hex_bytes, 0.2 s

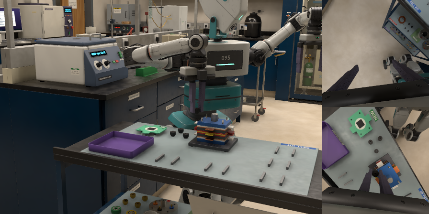R 142 369 1458, 1 100 0, 93 0 38, 24. L 715 266 1842, 0 100 0, -92 0 -40, 128. Base. Camera 521, 0 24 97, 100 -1 0

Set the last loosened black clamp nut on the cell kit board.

9736858387FE80BB38E4C800800800800800800000800800800
